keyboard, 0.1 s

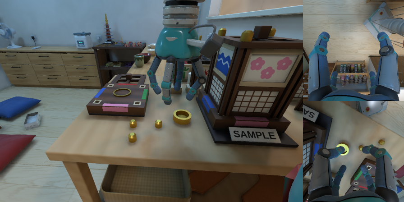R 48 133 271, -1 100 -1, -91 0 41, 56, tips 0 -35 123, 35 0 123, 0 34 123, -35 0 123. L -458 -103 -142, 0 100 0, 76 0 65, 126, tips 0 73 123, 73 0 123, 0 -73 123, -73 0 123. Base. Head -41 30. Camera 228, 0 50 87, 100 0 0

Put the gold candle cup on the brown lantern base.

R> d9 f8 w6 e2
